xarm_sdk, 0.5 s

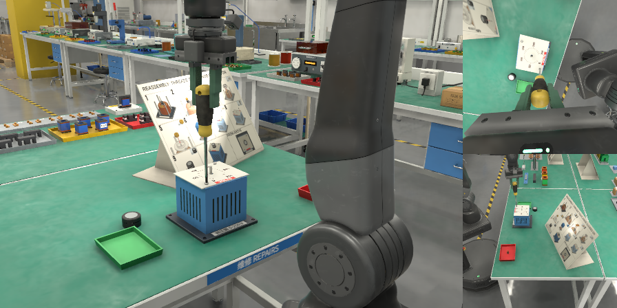R 354 -249 291, 0 1 -100, -95 30 0, 31. Base. Camera 86 553 469, 25 -91 -32, -96 -26 1
arm.set_servo_cartesian([353.8, -248.5, 291.0, 179.9, 0.6, -107.7])
arm.set_gripper_position(239)
base.move(0.0, 0.0, 0.0)

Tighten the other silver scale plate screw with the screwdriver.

arm.set_servo_cartesian([352.8, -249.1, 288.7, 180.3, 0.1, -175.9])
arm.set_gripper_position(166)
base.move(0.1, -0.1, 0.0)
